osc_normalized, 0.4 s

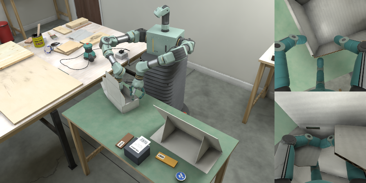R 583 -150 4, 30 -6 -95, -47 86 -20, 4, tips 0 -6 128, 2 4 127, -13 -13 132. L 568 31 80, 32 -9 -94, -30 -95 -2, 67, tips 0 42 144, 36 -20 144, -36 -21 144. Base. Camera 1721 837 1236, -65 -44 -62, -53 85 -4

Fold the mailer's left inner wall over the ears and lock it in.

[0.000, 0.000, 0.000, 0.000, 0.000, 0.000, 0.83, 0.000, 0.000, 0.000, 0.000, 0.000, 0.000, 0.000, 0.000, 0.000, 0.060, -0.018, -0.006, -0.009, 0.010, 0.000, 0.06, 0.000, 0.000, 0.000, 0.000, 0.000, 0.000, 0.000, 0.000, 0.000, 0.000, 0.000, 0.000]
